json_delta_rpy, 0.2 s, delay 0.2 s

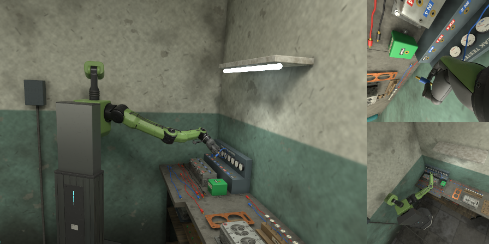R 244 -800 1053, -84 -53 -9, 42 -55 -73, 1, tips 18 35 106, 19 57 108, 7 45 62, -10 43 56. Base. Camera -1309 -890 1513, 96 21 -16, 22 -97 5

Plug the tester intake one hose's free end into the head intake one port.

{"arm": {"position": {"x": 0.3, "y": -0.2, "z": -19.9}, "grip": 0.00}}
